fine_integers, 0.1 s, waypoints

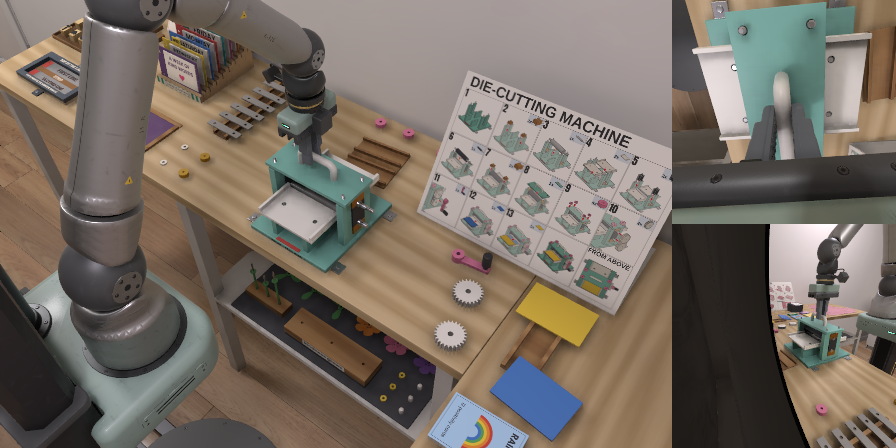R 487 7 168, 0 0 -100, 100 1 0, 13. Camera -168 -634 981, 50 45 -74, 63 -78 -5
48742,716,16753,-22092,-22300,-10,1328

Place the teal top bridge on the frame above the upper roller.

48741,716,16553,-22201,-22212,23,755
